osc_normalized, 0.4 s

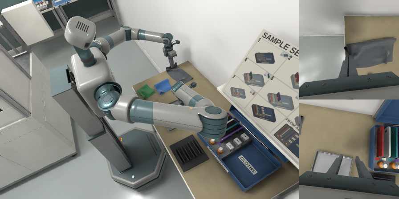R 500 -224 102, 31 0 -95, 1 -100 0, 51. L 622 291 36, 3 -6 -100, 14 -99 6, 2. Base. Camera 135 -803 1078, 12 63 -77, 90 -40 -18

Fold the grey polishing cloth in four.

[0.000, 0.000, 0.000, 0.000, 0.000, 0.000, 0.21, 0.002, -0.025, -0.009, 0.286, 0.037, -0.018, 1.00, 0.000, 0.000, 0.000]
